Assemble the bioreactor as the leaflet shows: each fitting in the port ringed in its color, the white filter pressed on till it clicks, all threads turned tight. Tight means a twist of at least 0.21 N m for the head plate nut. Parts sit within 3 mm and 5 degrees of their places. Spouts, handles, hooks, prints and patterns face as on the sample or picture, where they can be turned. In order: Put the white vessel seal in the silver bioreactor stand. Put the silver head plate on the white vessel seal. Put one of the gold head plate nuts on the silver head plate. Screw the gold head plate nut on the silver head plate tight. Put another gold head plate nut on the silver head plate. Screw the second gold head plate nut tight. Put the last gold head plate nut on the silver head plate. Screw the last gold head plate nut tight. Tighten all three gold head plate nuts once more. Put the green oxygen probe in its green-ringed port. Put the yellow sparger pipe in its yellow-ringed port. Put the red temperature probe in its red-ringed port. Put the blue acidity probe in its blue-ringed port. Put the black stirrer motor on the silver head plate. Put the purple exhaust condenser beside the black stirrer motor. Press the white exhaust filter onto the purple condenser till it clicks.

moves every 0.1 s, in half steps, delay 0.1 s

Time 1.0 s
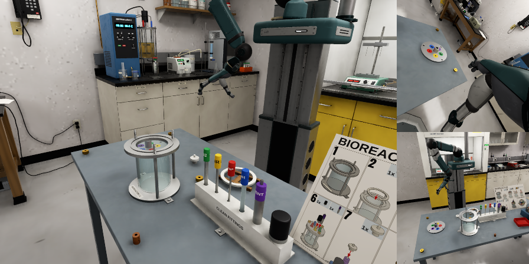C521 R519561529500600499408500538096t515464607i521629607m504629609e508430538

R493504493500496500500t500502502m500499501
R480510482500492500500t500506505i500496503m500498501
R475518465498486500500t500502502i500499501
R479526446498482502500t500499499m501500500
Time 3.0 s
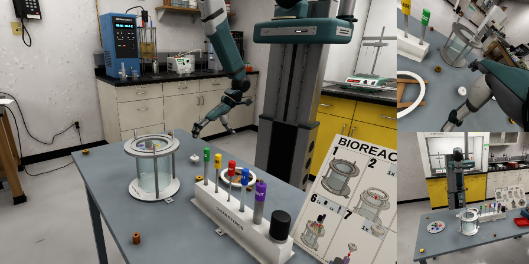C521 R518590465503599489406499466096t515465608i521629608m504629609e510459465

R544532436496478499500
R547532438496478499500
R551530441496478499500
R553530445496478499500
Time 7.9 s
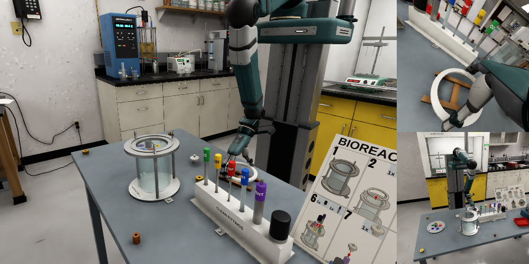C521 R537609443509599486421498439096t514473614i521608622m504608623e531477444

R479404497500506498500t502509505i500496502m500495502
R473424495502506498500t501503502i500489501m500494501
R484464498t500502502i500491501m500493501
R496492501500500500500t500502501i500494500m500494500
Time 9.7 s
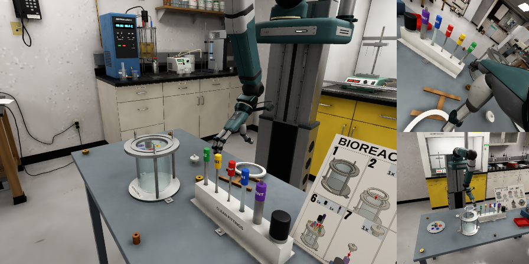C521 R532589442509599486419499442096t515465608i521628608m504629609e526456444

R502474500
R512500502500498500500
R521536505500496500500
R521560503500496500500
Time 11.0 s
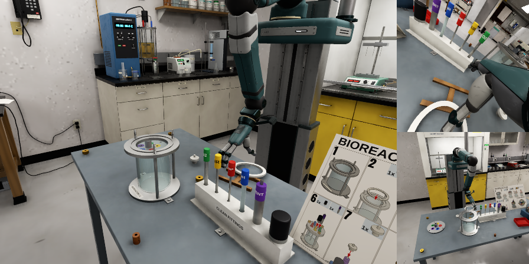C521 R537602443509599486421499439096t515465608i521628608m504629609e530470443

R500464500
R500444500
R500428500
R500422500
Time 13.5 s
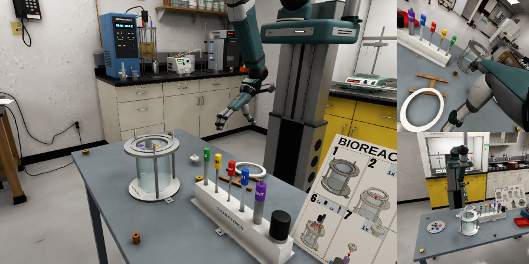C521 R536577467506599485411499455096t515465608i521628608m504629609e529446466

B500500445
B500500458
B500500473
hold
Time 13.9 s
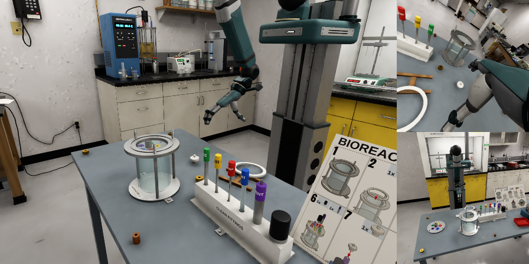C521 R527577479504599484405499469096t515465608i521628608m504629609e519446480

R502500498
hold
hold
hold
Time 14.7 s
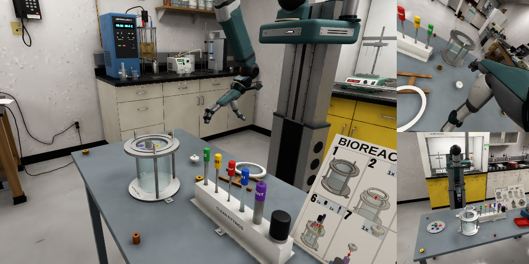C521 R527576478503599485406498466096t515465608i521628608m504629609e519445481

R524510479509474507500
R527520476511470507500
R527524476511470507500
R527524476509470509500
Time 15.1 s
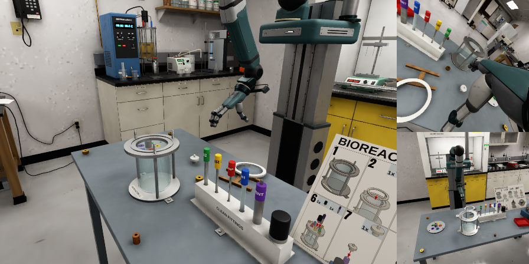C521 R532578474501600493415497448096t515465608i521628608m504629609e523447474

R527524476509470509500
R527526476509470509500
R527526476507472509500
R527524476507472509500
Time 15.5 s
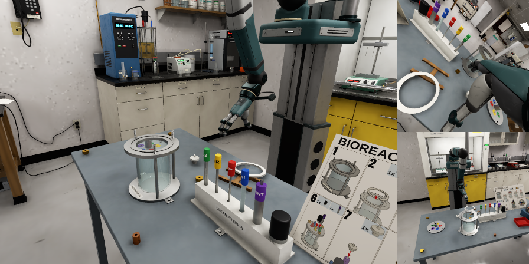C521 R538584469494600500429496430096t515465608i521628608m504629609e528453467

R529524478509470509500
R527524478509470509500
R527526478507470509500
R527526478507470509500
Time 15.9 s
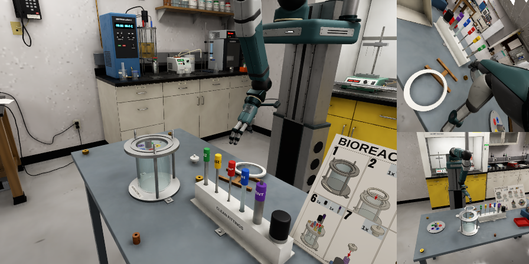C521 R543589465487599504447496415096t515465608i521628608m504629609e535458460

R529528478507470509500
R527534478505472509500
R526542481505474509500
R519540488505482505500
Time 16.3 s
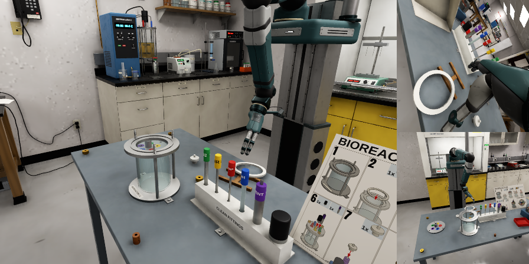C521 R549596460478597505467498406096t515465608i521628608m504629609e542464455

R509534493502490502500
R503518496
R502506500
hold
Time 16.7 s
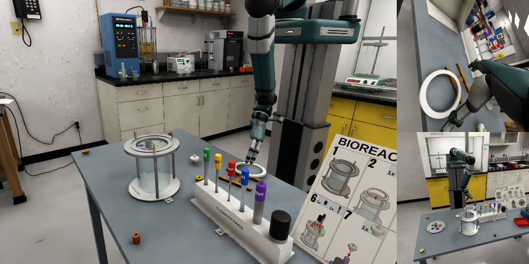C521 R551602459476597505474499404096t515465608i521628608m504629609e546471453

hold
hold
R498506500496508497500t500503502i500499501
R498512500491516491500t500506504i500497502m500498501
R498518502486522488500t500503502i500499501m500499501
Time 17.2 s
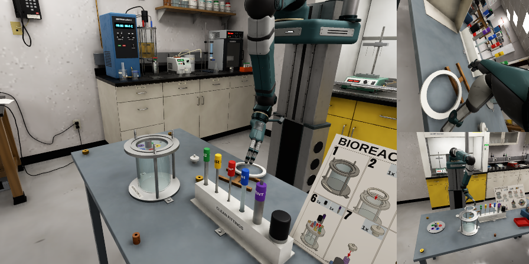C521 R551603459478597504470497405096t515466609i521628609m504629609e546472454

R498522502484526486500t500499499
R498522502484528486500
R498522502484528484500
R498524502484528484500
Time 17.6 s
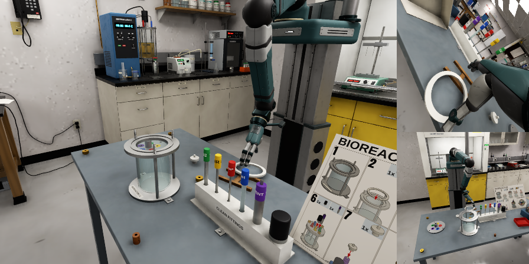C521 R551608459489599496451491413096t515467609i521627609m504628610e545478456

R498524502482526486500
R498526502482526486500
R498530502486522486500
R500532502491514491500
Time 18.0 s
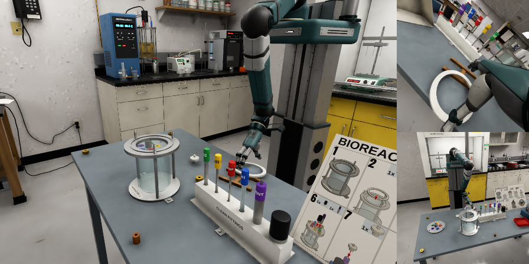C521 R551614459498599485433487427096t515467609i521627609m504628610e545485459

R500532502
R500520502
hold
hold
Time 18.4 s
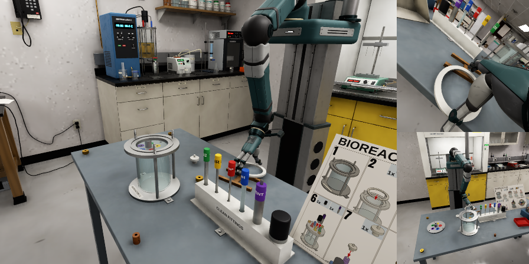C521 R551619459500598482430487430096t515467609i521627609m504628610e546491462

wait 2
Rt500503504i500495504m500495504
hold
Rt500504503i500495504m500495504
Rt500503502i500495504m500496504
Rm500496504
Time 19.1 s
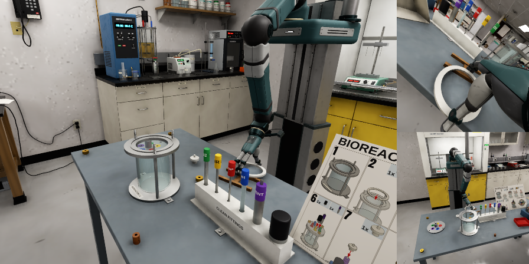C521 R551619459500598482430487430096t515470612i521622614m504623615e546491462

Rt500502502i500495504m500495504
Rt500502502i500499500m500494504
Rt500501501m500494504
Rt500500499i500497502m500499500
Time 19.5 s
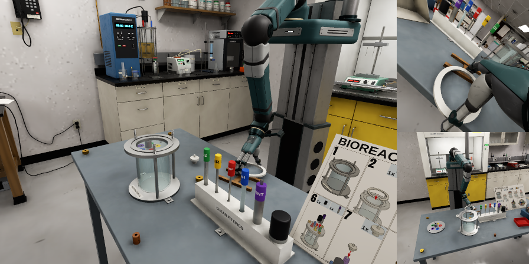C521 R551619459500598482430487430096t515472615i521619616m504618619e546491462

Rt500503501i500494503m500499499
Rt499507503i500493504m500497500
Ri500493503
Rm500496501
hold
Rt500505502
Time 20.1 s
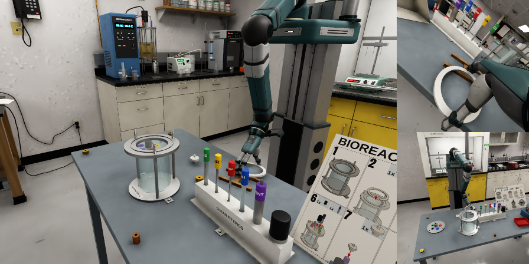C521 R551619459500598482430487430096t516475616i521618617m504618619e546491462

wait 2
R500480498
R498456498
R498432500
R496414501
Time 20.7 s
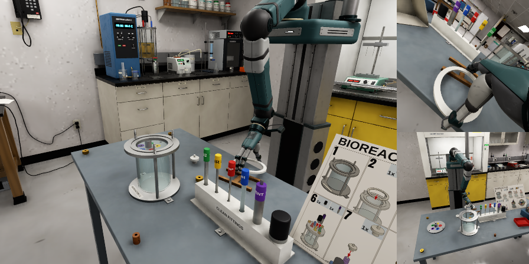C521 R551612459500598482430487430096t516476616i521618617m504618619e545487460

R485404496500504500500
R475400491500506498500
R460404487500510498500
R447412482500512498500t499503501i499492503m500494501
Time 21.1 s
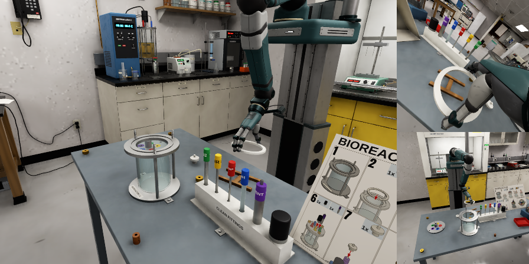C521 R547591457500598482428488432096t516476616i521618617m504618619e540468457

R435422478499514496500
R424432475499516496500
R416442474499516496500
R410452473499516496500
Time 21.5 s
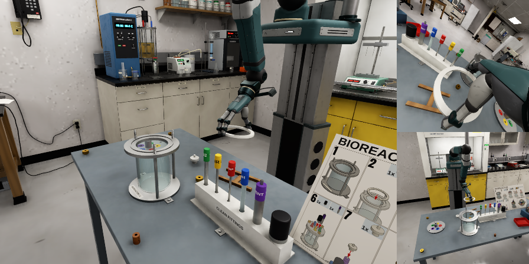C521 R532575452500598482420489441096t516476616i521618617m504618619e534445461

R406460472499516496500
R403466470499514496500
R401468470499514496500
R401470470499514496500t498502501m501494502
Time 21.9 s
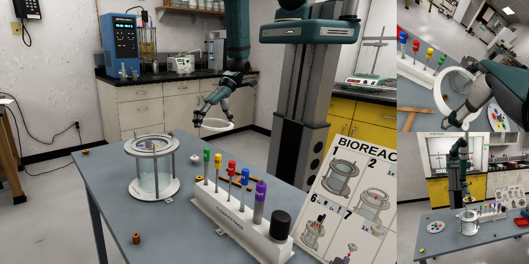C521 R511567446501598482413492451096t516476616i521618617m504618618e531431469

R401472470499512496500
R401472470500512498500
R401472470500512498500
R402472472499510496500
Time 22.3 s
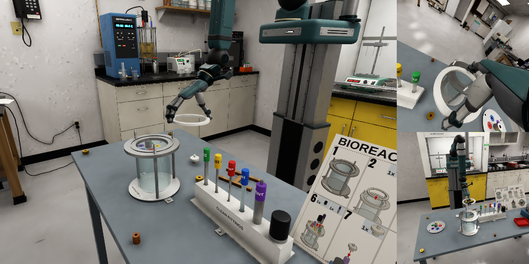C521 R490560438503598481409495459096t515475616i521618617m504618619e528425474

R401476470499510496500
R404488472499510496500
R412512475498508498500
R427534479498506500500
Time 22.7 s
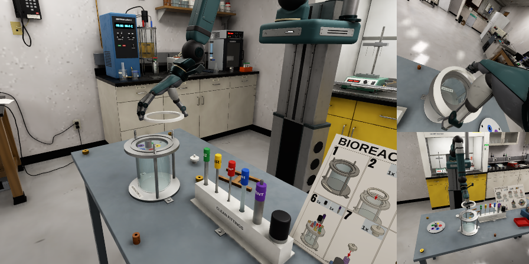C521 R469557432505598481406498466096t515475616i521618617m505618619e525427477

R458544489500504500500
R486540498
R498524502
hold
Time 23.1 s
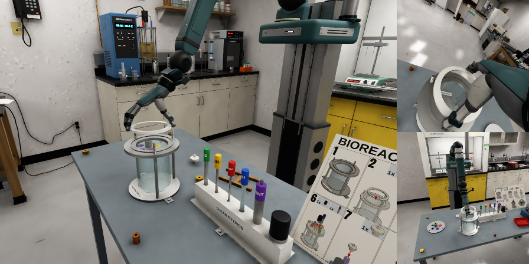C521 R461566429505598480405499468096t515475616i521618617m505618619e522440477

hold
hold
hold
R502514500
R502528500
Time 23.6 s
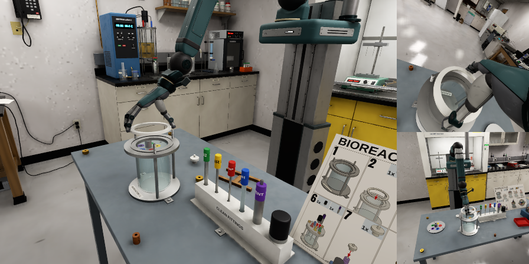C521 R461566429505598480405498468096t515475616i521618617m505618619e522440477

R502534500
R500534498
R500530500
R500522502
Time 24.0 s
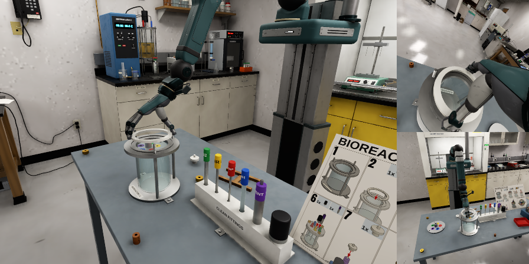C521 R462574429505598480405499468096t515475616i521618617m505618619e521448476

R500514502
R500510500
R500506500
Rt499501500m500493502
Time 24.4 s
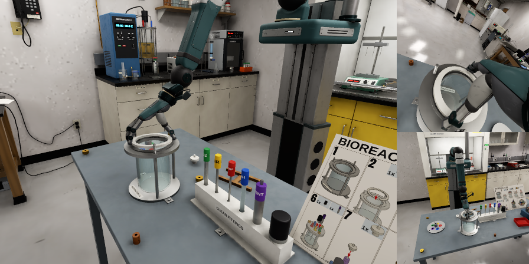C521 R461577429505598480405498468096t515475616i521618617m505618619e521450476

hold
hold
Rt500501500i500497501m500497501
Rt500500501i500501500m500501500
Rt500498498i500502498m500502498
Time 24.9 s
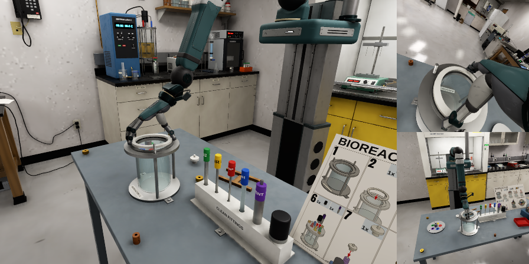C521 R461577430504598480405498468096t516475615i521618617m505618619e521450476

Rt499495497i500504497m500504497
Rt499493494i500506494m500507493
Rt500494496i500505496m499508494
Rt500498498m499504497
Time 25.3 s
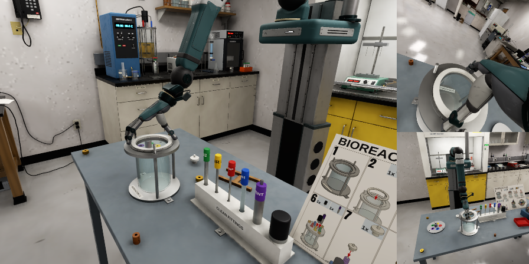C521 R462577429505598480405498468096t515468611i522623612m505624614e521450476

hold
R500490500
R500470500
R500450500
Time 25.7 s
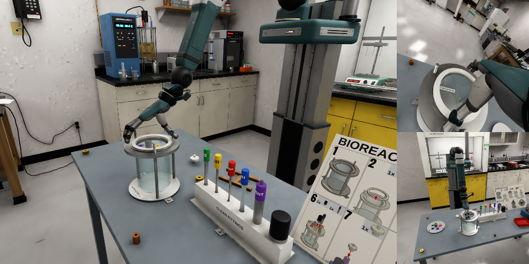C521 R462576429505598480405498468096t515468610i522625611m504626612e521449476

R500436500500500500500
R500436500
R500448500
R500466500
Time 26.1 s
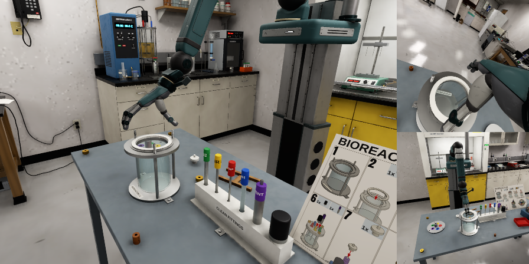C521 R461562429505598480405498468096t515468610i522625611m504626612e523435477

hold
R500498498500500500500
hold
R500500500
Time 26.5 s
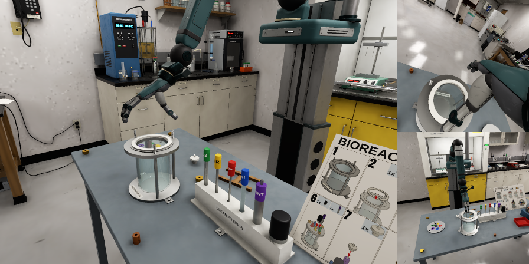C521 R461560429505598480405498468096t515468610i522625611m504626612e523434478

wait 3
Ri499499501m500498501
Rt500504504i498495505m500485504
Rt502510508i496488509m500443498
Rt502516511i495483511m501429477
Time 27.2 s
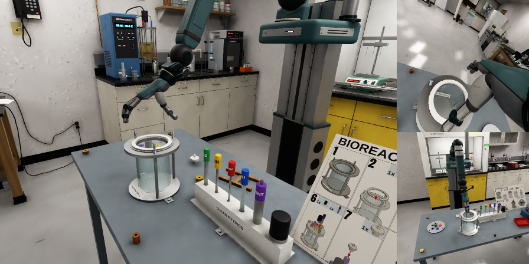C521 R461560429505598480405498468096t515472614i519620616m504604617e523434478

Rt502516509i496485508m502440459
Rm502471465
Rt498505502
hold
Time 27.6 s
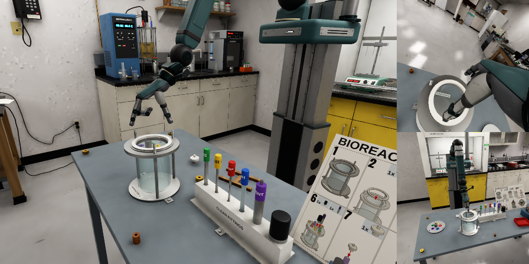C521 R461560429505598480405498468073t517487623i515606623m506544576e523434478

Rm500499498
Rt500502501i500498501
R499490504t500512502i500482502
R497474510502498504500
R495478525505494507500t500514500
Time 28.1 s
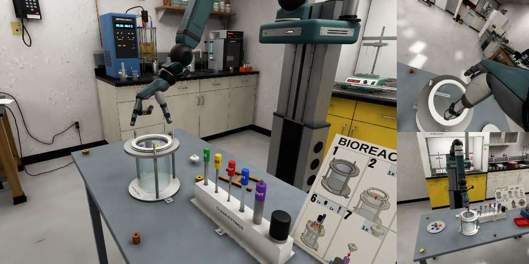C521 R461559430505598480405498468066t516491624i515600625m506543574e523433478

R491496539509492509500t500510500i500490500
R486510548512490513500t500510500i500489500
R486520552512488513500t500512500
R488524552512490513500i500496500
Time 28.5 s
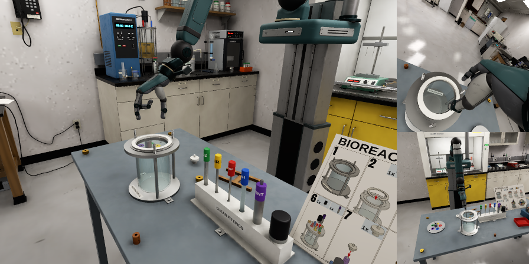C521 R459557437499599486408493462041t516506625i515582626m506543574e522430481

R486522550512490513500t500505500i500493499m500500499
R488522550514490512500t501520497i502477495m500500497
R486524552514490512500t500505499i500494499m500501500
R486524552514490512500t499498500i499508501m500500501
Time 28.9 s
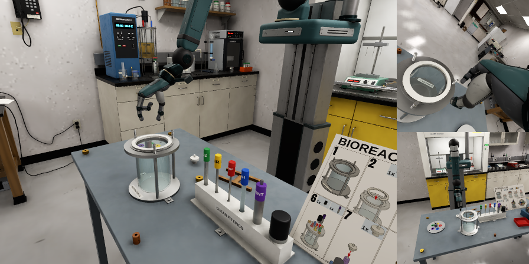C521 R456562449490599495412489454023t516518624i516569624m506543573e519433485

R486524552514490512500
R488524550514490512500
R486522550514492512500t500498500
R488524550514492512500
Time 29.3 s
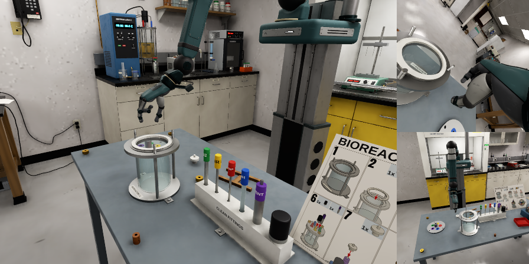C521 R453568461479598505417485446028t515517624i515577625m506543574e515439491

R488524552516492512500
R488524552515492510500
R486524550515492510500
R486524550517492510500
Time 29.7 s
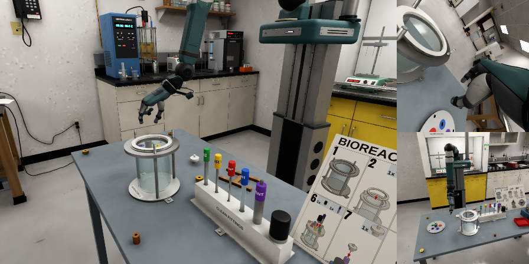C521 R450573473470594515422485439029t515516624i515577625m506543574e512444496

R488524552517492510500
R488524550516492512500
R486524550516492512500
R488524550517494510500
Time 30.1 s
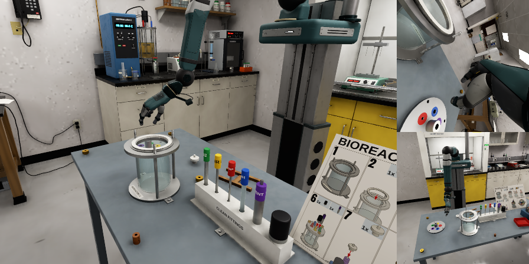C521 R447578482463590523427487433029t515516624i515577625m506543574e511448499

R488524552517494510500
R488524552517494510500
R486526550519494508500
R486530550519494508500
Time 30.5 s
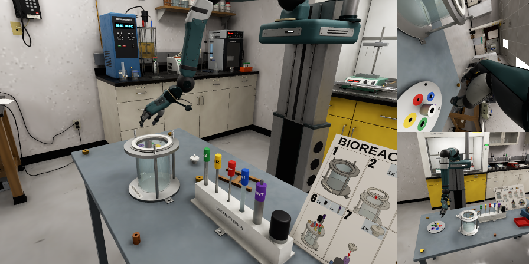C521 R444583494455583533431491428029t515516624i515577625m506543574e509455505

R488536550519494510500
R490548548517494510500
R489562544517496508500
R492562531513496504500
